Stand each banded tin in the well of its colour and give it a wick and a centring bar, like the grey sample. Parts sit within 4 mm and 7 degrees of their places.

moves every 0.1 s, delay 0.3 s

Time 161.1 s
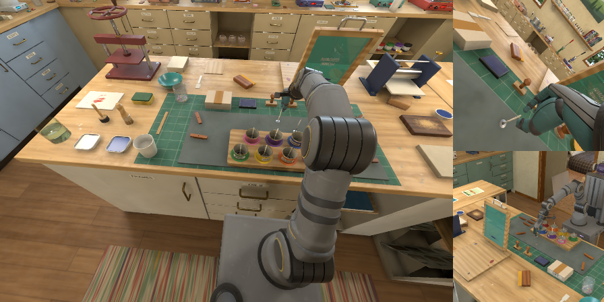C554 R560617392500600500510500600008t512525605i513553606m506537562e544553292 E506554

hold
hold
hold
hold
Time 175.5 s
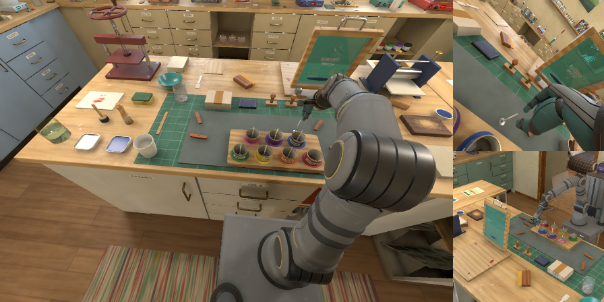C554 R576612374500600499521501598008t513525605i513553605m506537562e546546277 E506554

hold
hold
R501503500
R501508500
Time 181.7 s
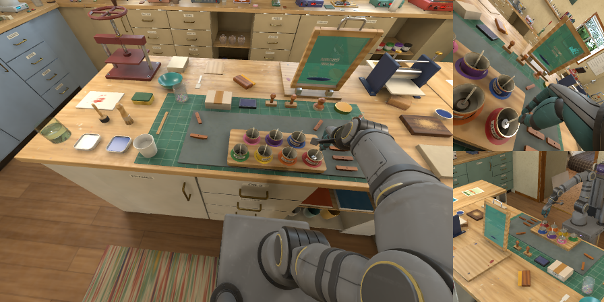C554 R581613336504600503534496594000t512533604i514546606m506537561e542545241 E506554

R500510501
R500510501
R500509501
R501507501
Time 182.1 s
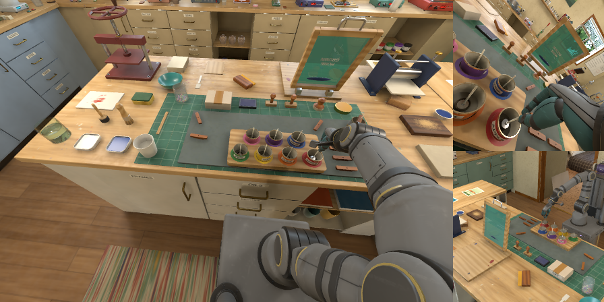C554 R581615336504600505534494594000t512533604i514546606m506537561e542545240 E506554

R501506500
hold
hold
R500500501
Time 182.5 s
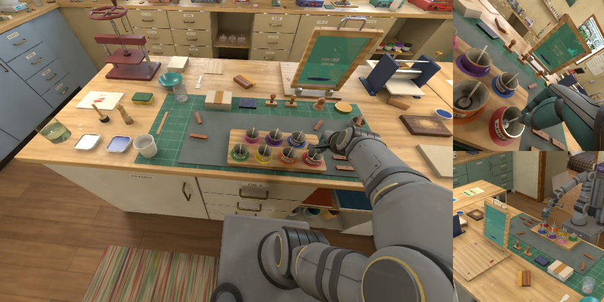C554 R581618336504600505534494594000t512533604i514546606m506537561e543545242 E506554

hold
hold
Rt500501500i500499500
R500499501t500501500i500499500
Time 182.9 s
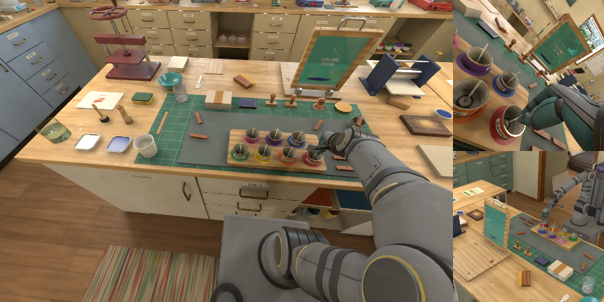C554 R581618336504600505534494594000t512533604i514546606m506537561e543545242 E506554

Rt500499500i500501500
Rt500498500i500502500
R501498500t500497500i500503500
R501496500t500497500i499504500
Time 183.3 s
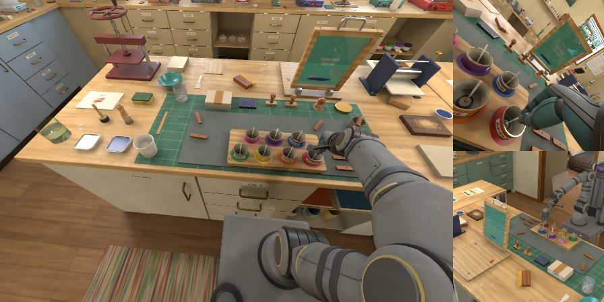C554 R581618336504600505534494594000t512533605i513546606m506537561e543545242 E506554

R501490501t500494500i499506500m500500501
R501483501498500501500
R501480501496500503500
R501482501495500504500e505499501
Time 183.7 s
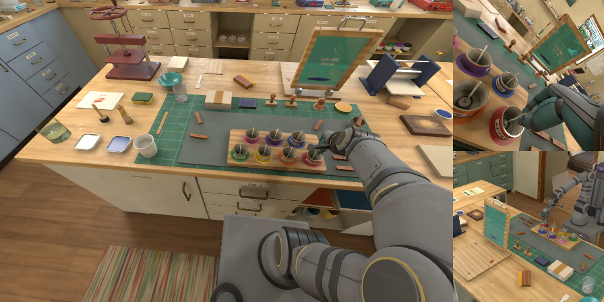C554 R581617336504600505534494594001t512530605i513550606m506537561e543545241 E506554

R501488502496500504500t501499500e505499502
hold
hold
R500500500
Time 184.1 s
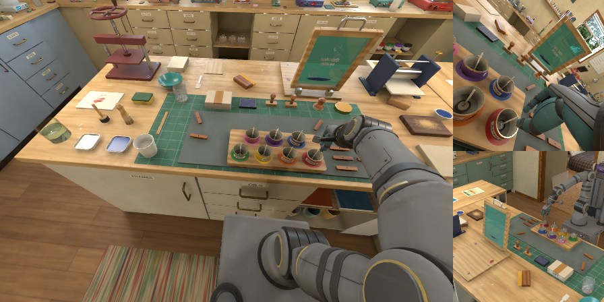C554 R581611336501600501534499594007t512525605i513554606m506537562e543545241 E506554

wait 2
Rt500496501i500505501m499499504
Rt499486502i499517502m499501517
Rt500474501i504527501m497524537
Rt500470498i506528498m499544537
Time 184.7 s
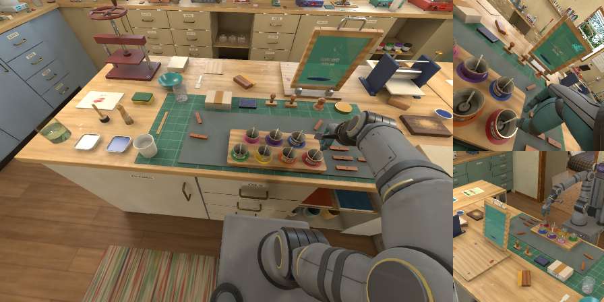C554 R581610336500600500534500594008t513525605i513554606m506537562e544545241 E506554

Rt501477496i506519496m500549523
Ri505510497m502530506
Rm502516500
hold
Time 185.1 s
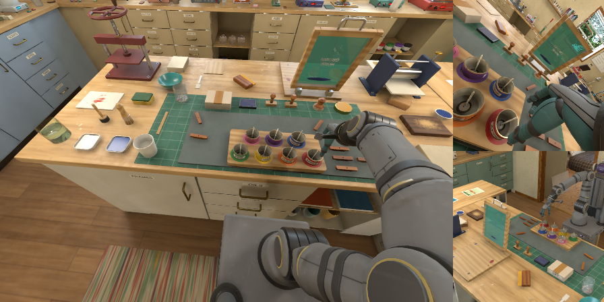C554 R581610336500600500534500594064t513498606i517582606m503566603e544545241 E506554

hold
hold
hold
hold
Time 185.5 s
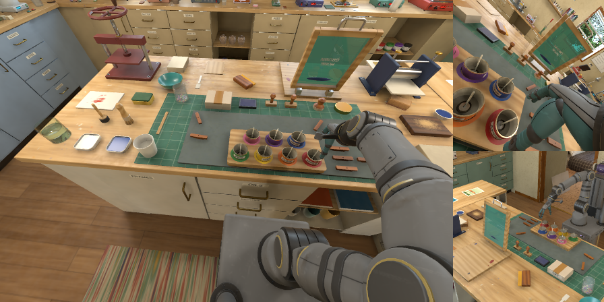C554 R581610336500600500534500594081t513489603i520585605m505590605e544545241 E506554

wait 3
R503499502t499509502i500499500m500497500
R507498504500499500500t499515502i500494500m500492500
R512500506500498500500t500517501i500491500m500488500
R517502508500496500500t500512500i500493499m500488500
R521505510500495500500t500511500i500492499m500488500
R525507512500495500500t500513500i500490500m500488500
R529510513500494500500t500508500i500489500m500488500
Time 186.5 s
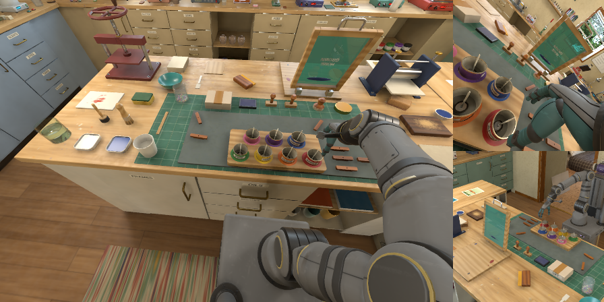C554 R583610337500600500534500594066t513502605i520579606m505582605e545545243 E506554

R532512514500494500500t500505500i500489500m500488500
R533513514500493499500t500503500i500495500m500495500
R533513515500493499500t500503500i500495500m500496500
R533513515500493499500t500501500i500499500m500499500
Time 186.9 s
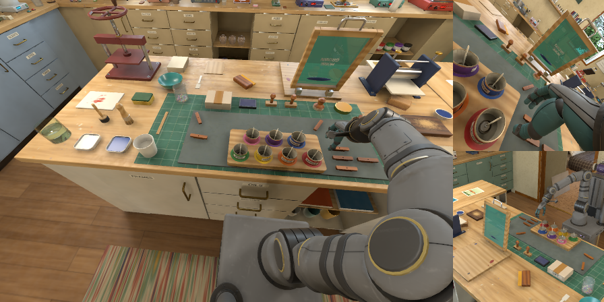C554 R591612341499600500528500596039t513516605i520567606m505567605e548544251 E506554

R532514514501493499500t500501500i500498500m500498500
R529515513501494500500i500498500
R526515512501494500500t500501500i500499500
R522514510500495500500
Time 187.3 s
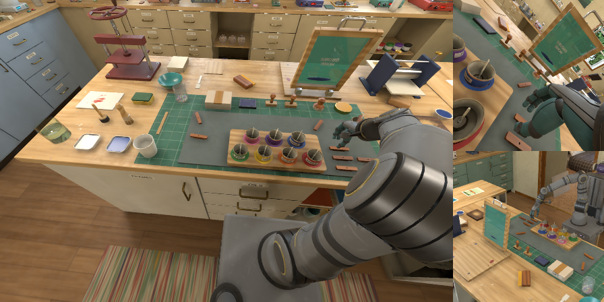C554 R602617346500600499520501598030t513519605i520560606m505560605e547544268 E506554

R518513508500496500500
R513513506500497500500
R509512504
R505510502
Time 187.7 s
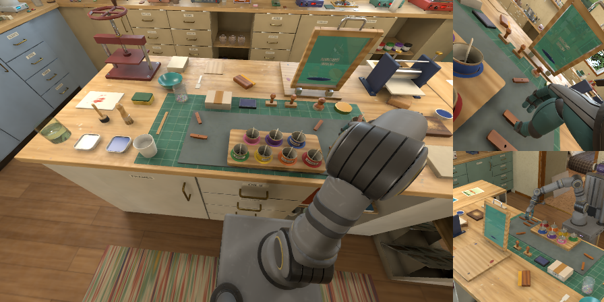C554 R611622350500600500512500599028t513519605i520559606m505559605e550548282 E506554

R503508501
hold
hold
hold
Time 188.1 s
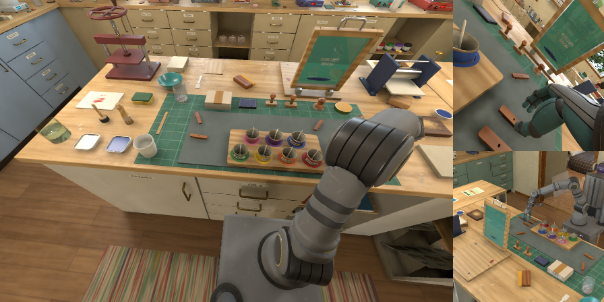C554 R615626351500600500510500600028t513519605i520559606m505559605e553551288 E506554

hold
R500504500
R500508500
R500513500
R500516501t500503500i500496500m500497500
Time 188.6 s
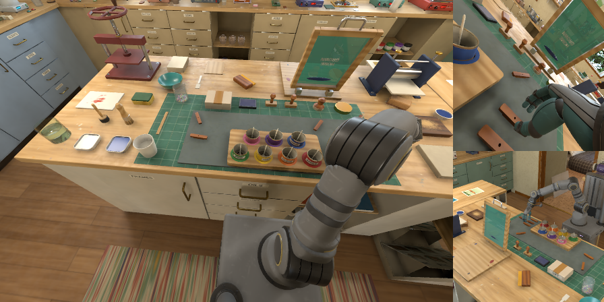C554 R615627351500600500510500600028t513519605i520559606m505559605e553552288 E506554

R500516500t500505500i500494500m500495500
R500514500t500505500i500494500m500495500
R500510500t500505500i500494500m500495500
R500506501t500505500i500494500m500495500
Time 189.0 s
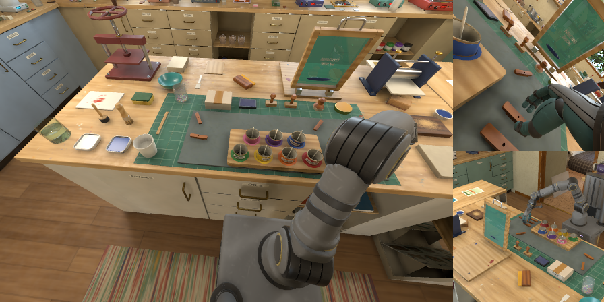C554 R615631351500600500510500600027t513520605i520559606m505559605e554552289 E506554

Rt500505500i500493500m500495500
R500501500t500500499i500496500m500495500
Rt500504499i500497499m500499499
Rt501509497i499496498m500498498
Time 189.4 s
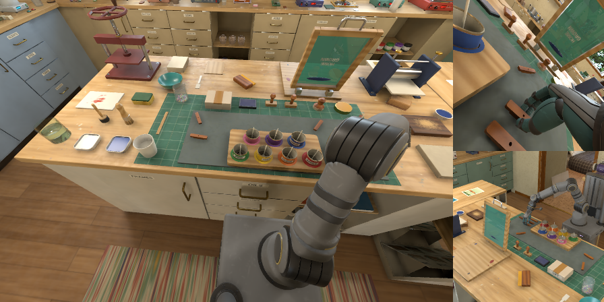C554 R615635351500600500510500600014t513526605i520551606m505553605e555553291 E506554

Rt501514496i499495497m500497497
Rm500496498
Rt501512497i499494498
R500495501t501509498
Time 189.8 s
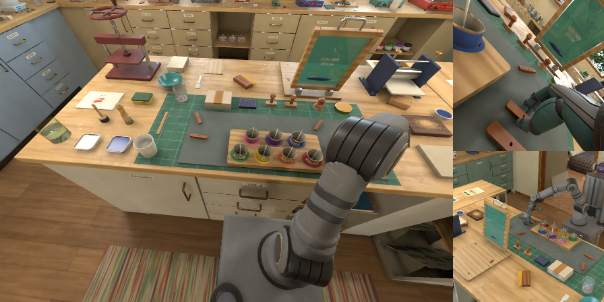C554 R615635351500600500510500600012t513526605i520549606m505551605e555553291 E506554

R499487501t501508498i499495499
R492476502t501507498m500497499
R482466503
R468461505t501506498
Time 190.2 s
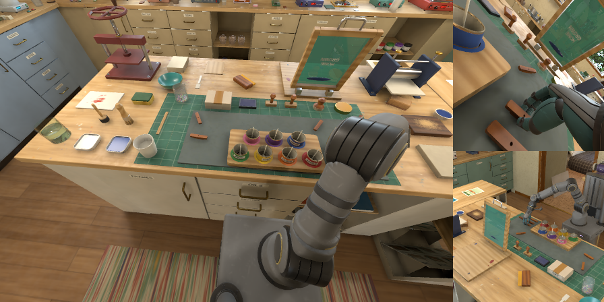C554 R615635351500600500510500600011t513527604i520550606m506551605e555553290 E506554

R457460508i499496498
R449463509i499496499
R445467510i499497499m499498500
R443471510
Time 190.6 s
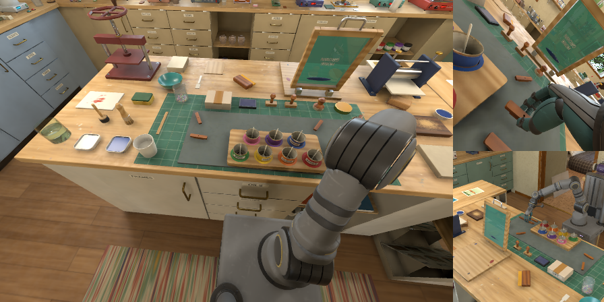C554 R610625352500600500510500600011t513526605i520549606m506551605e551549284 E506554

R443475510
R447480510t502505499
R453487509
R464495507
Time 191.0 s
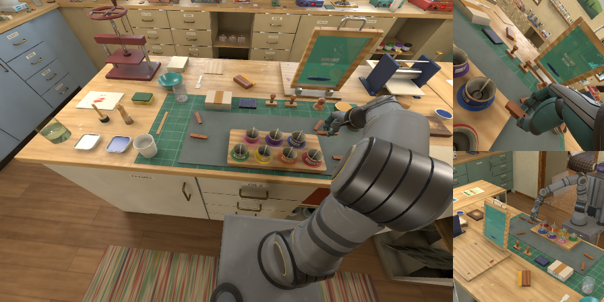C554 R592613355500600500510500600012t513527604i520550606m505551606e546544270 E506554

R476504504t501506499m500498499
R488507502
R495506501
hold
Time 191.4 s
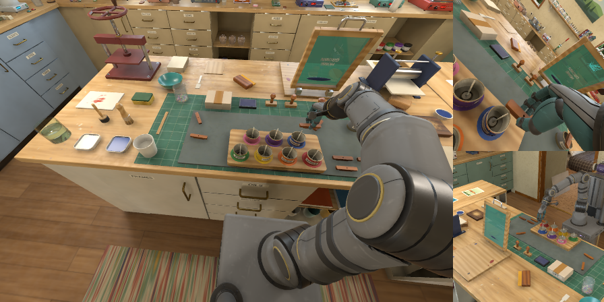C554 R575608358500600500510500600012t514526604i520550606m505551606e547543262 E506554

hold
hold
hold
hold
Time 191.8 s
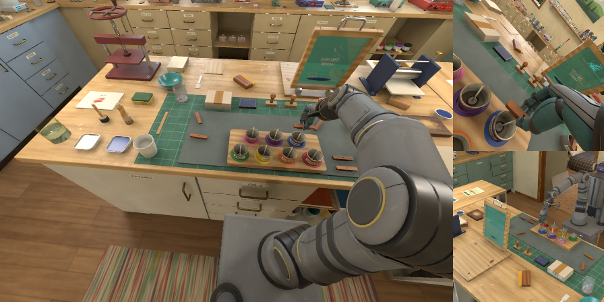C554 R571610359500600500510500600012t514526605i520550606m505551605e547543261 E506554

hold
R501503500500501500500t500506499
R501506500500502500500
R501511500
R501515500
R501519500500501500500
R501522500
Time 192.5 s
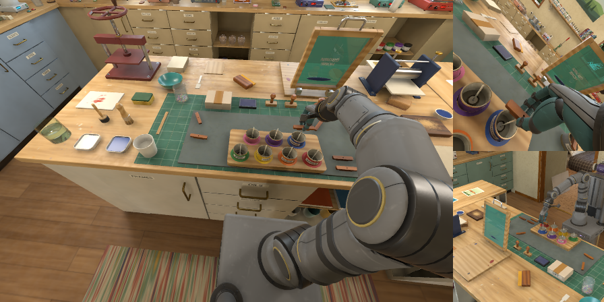C554 R571611359500600500511500599012t513526605i520550606m505551605e546543261 E506554

R501521501
R501518501
R500513501
R500510500
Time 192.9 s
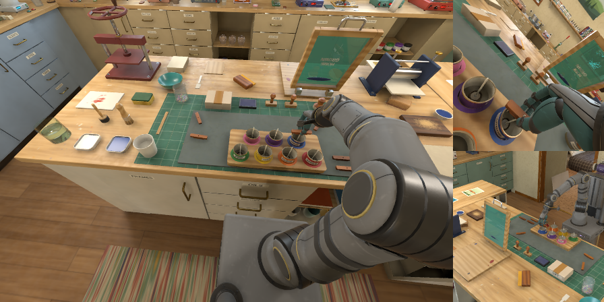C554 R572618359500600500512500599012t513526605i520550606m505551605e546543263 E506554

R500506500
hold
hold
R500501500
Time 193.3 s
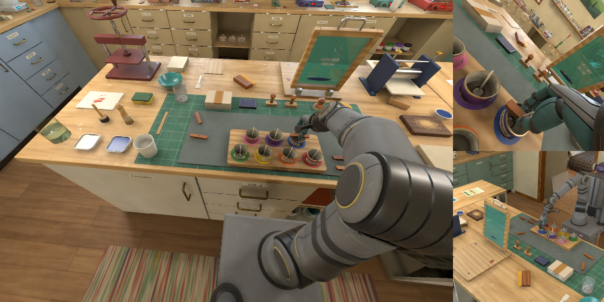C554 R572622359500600500512500599012t513526605i520550606m505551605e545544266 E506554

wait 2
Rt500504498i500497499m500499499
R501500501t500501500i500499500m500499500
R501499501t500499500i500501500m500501500
R501496501t500499500
R500490500t500498500i500502500m500502500
R500480500t500498500i500503500m500503500
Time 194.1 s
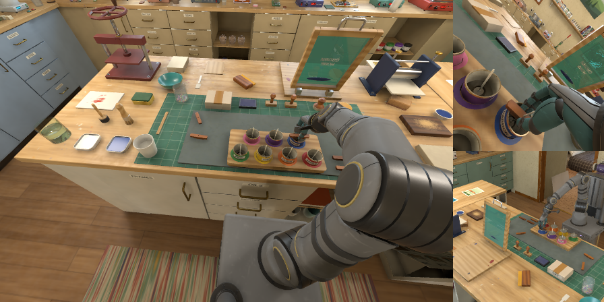C554 R572623359500600500512500599013t513526605i520550606m505551605e545544266 E506554

R501467500t500495500i500507500m500506500
R505459499t500495500i500508500m500506500
R520465492i500505500
R538480484500499500500
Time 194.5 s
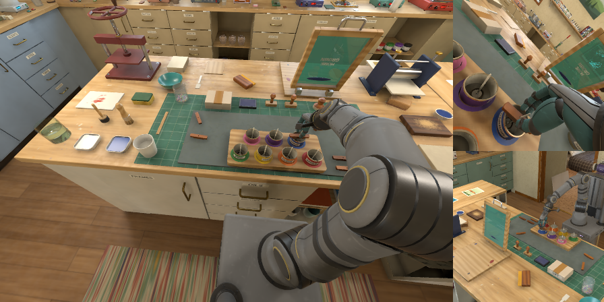C554 R572619359500600500512500599018t513523605i520553606m505554605e545543265 E506554

R552498477
R556511475
R556519475500499500500
R555524476
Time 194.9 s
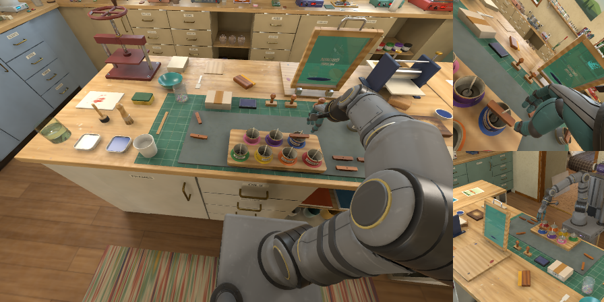C554 R579608355500600500512500599027t513519605i520559606m505559605e547543260 E506554

R553526477e497506540
R550527479500499499500
R542526483
R533525486
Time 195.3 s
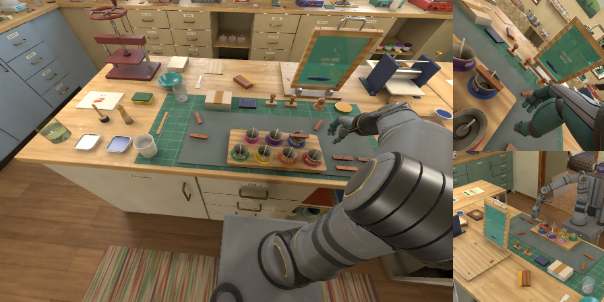C554 R598615347499600500510500599028t513519605i520559606m505559605e547544265 E506554

R522522491
R512518495
R505511498
hold
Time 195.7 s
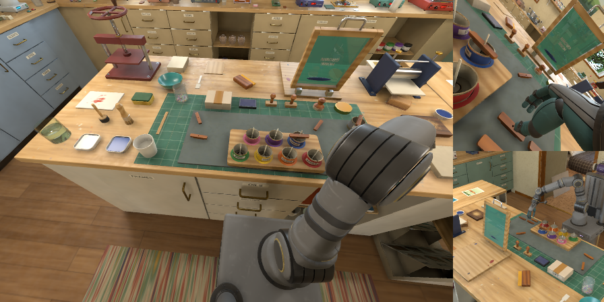C554 R612624340500600500510500600028t513519605i520559606m505559605e548547279 E506554

hold
hold
R500504501
R500508501
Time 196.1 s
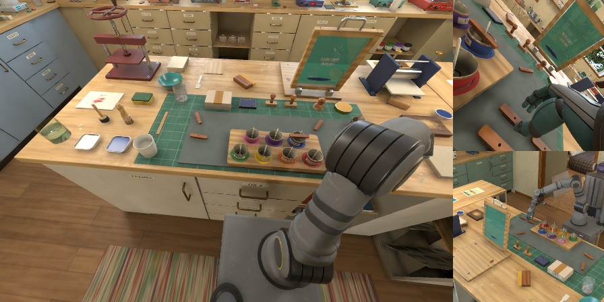C554 R614627340500600500510500600028t513519605i520559606m505559605e550549283 E506554

R500513500
R500515500t500506500i500495500m500497500
R500515500t500508500i500493500m500495500
R500514501i500492500m500495500
R500510500t500507499i500492499m500495499
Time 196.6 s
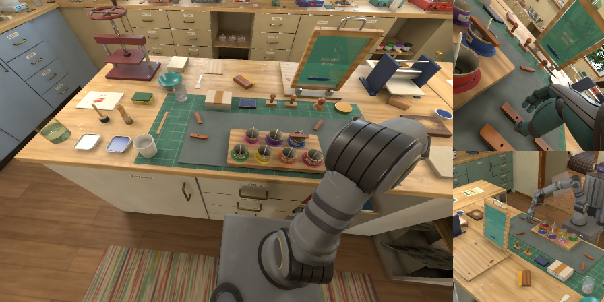C554 R614630340500600500510500600028t513519605i520559606m505559605e551549284 E506554

R500506500t500506500i500496500m500495500
R500503500t500501499i500499499m500495500
Rt500502499i499496499m501500500
Rt501506498i499494498m500499499
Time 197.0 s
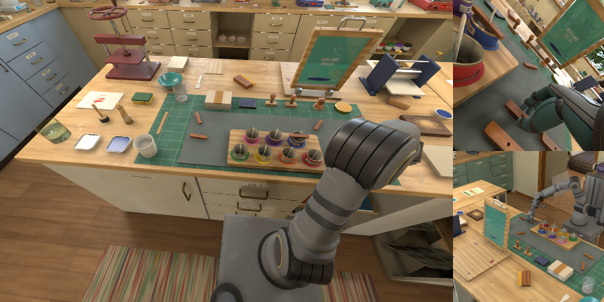C554 R614635340500600500510500600014t513527605i520551606m505554605e552550286 E506554

Rt501511497i499493498m500497498
Rt501513496i499492498m499496498
R500499500t501511497i498493498
R500492501t501509497i498494498
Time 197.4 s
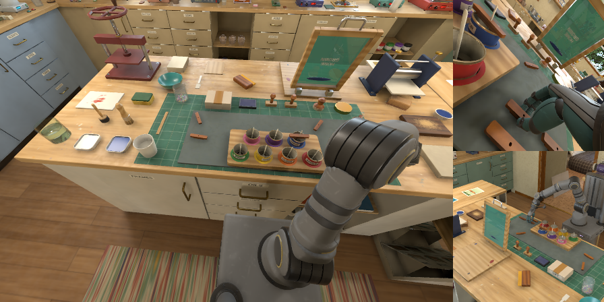C554 R614635340500600500510500600012t512527605i520551606m506552605e552550286 E506554

R500483501t502508498m500498499
R497469501t502507498
R492459500i499495498
R479455499t501507498
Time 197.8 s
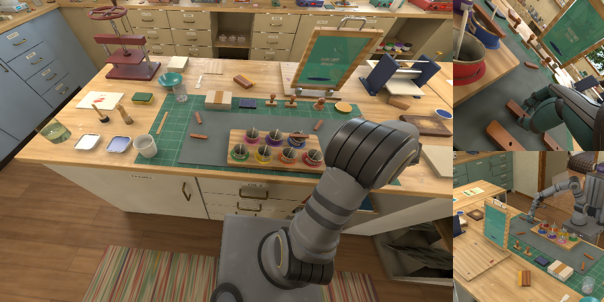C554 R614635340500600500510500600011t512528604i520550606m505552605e552550286 E506554

R466456499i500496499
R454463499500500501500t501506498m500499499
R448469500
R444475500
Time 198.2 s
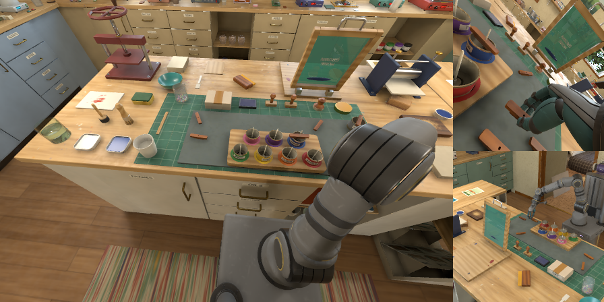C554 R612622340500600500510500600011t512527605i520550606m505552605e549546277 E506554

R442478500
R441481499
R440485499t502505499
R441490499500500500500
